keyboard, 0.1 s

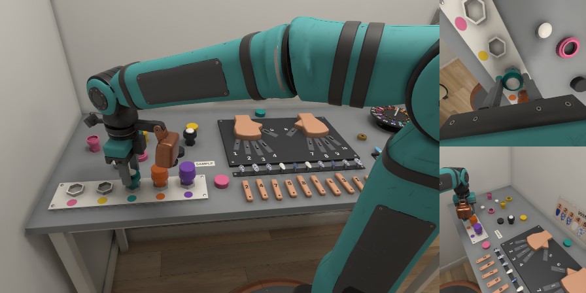R -199 471 519, 0 100 0, 12 0 99, 42. Camera 527, 3 59 81, 100 -5 0

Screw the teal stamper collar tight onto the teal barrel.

> x4
